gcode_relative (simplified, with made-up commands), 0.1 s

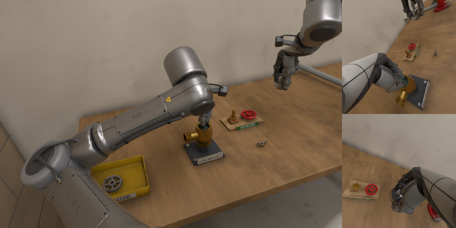R 568 -254 189, 0 0 -100, 91 -42 0, 42, tips 14 20 134, 25 78 135, 7 79 135, -11 46 60. L 534 43 134, 0 0 -100, -78 63 0, 2, tips 17 -42 134, 26 -60 135, 7 -61 135, -11 -46 61. Base. Camera 57 262 510, 81 -20 -55, -29 -96 -7

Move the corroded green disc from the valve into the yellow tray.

T1 G91 G1 X0.0 Y0.0 Z0.0 A0.0 B0.0 C0.0 S27.1
T2 G91 G1 X-0.1 Y0.1 Z10.1 A0.0 B0.0 C0.0 S0.0
